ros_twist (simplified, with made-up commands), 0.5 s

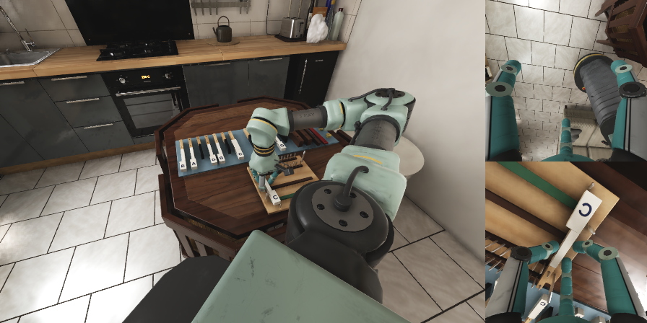R 249 -473 789, -6 -7 -100, 63 77 -9, 26, tips 0 -21 147, 17 11 146, -18 11 146. L 524 136 1081, 0 0 -100, 0 -100 0, 142, tips 0 82 147, 71 -41 147, -71 -41 147. Base. Head -56 43. Camera 71 -71 1295, 41 -61 -68, -83 -56 0

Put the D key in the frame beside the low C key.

right_twist: {linear: {x: 0.021, y: -0.055, z: 0.063}, angular: {x: 0.01, y: 0.00, z: 0.00}}
right_gripper: {position: 0.026}
right_thumb: {thumb_x: 0.000, thumb_y: 0.000, thumb_z: 0.000}
right_index: {index_x: 0.000, index_y: 0.000, index_z: 0.000}
right_middle: {middle_x: 0.000, middle_y: 0.000, middle_z: 0.000}
left_twist: {linear: {x: 0.000, y: 0.000, z: 0.000}, angular: {x: 0.00, y: 0.00, z: 0.00}}
left_gripper: {position: 0.142}
left_thumb: {thumb_x: 0.000, thumb_y: 0.000, thumb_z: 0.000}
left_index: {index_x: 0.000, index_y: 0.000, index_z: 0.000}
left_middle: {middle_x: 0.000, middle_y: 0.000, middle_z: 0.000}
cmd_vel: {linear: {x: 0.000, y: 0.000}, angular: {z: 0.000}}
head: {pan: 0.00, tilt: 0.00}
